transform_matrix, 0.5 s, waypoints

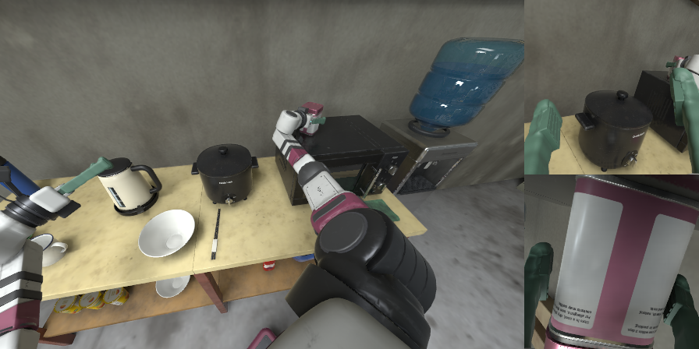R 479 -740 335, 12 -96 -26, 99 13 0, 100. L 631 -17 385, 33 -94 10, -84 -24 48, 100. Camera 109 -60 659, 52 -53 -66, -71 -70 0
right matrix: -0.028 0.992 0.122 0.479 0.256 0.125 -0.959 -0.740 -0.966 0.004 -0.257 0.335; gripper: 0.100
left matrix: 0.422 -0.844 0.331 0.631 0.246 -0.245 -0.938 -0.017 0.872 0.477 0.104 0.385; gripper: 0.100

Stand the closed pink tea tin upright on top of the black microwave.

right matrix: -0.029 0.992 0.122 0.467 0.256 0.125 -0.958 -0.645 -0.966 0.004 -0.258 0.366
left matrix: 0.422 -0.844 0.331 0.631 0.246 -0.245 -0.938 -0.017 0.872 0.477 0.105 0.385
